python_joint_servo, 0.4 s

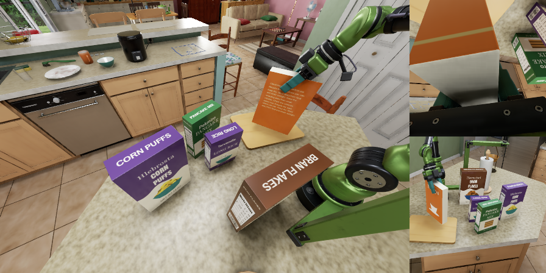R joints -16 -16 -29 119 -2 64 -69, 334 -34 278, 42 25 -87, -51 86 0, 45. Camera 49 464 544, 58 -31 -76, -47 -88 0
arm.servo_j([-0.272, -0.284, -0.507, 2.082, -0.037, 1.122, -1.202])
arm.gripper.move(0.045)

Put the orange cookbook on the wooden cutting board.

arm.servo_j([-0.225, -0.123, -0.541, 2.061, 0.079, 0.923, -1.056])
arm.gripper.move(0.029)
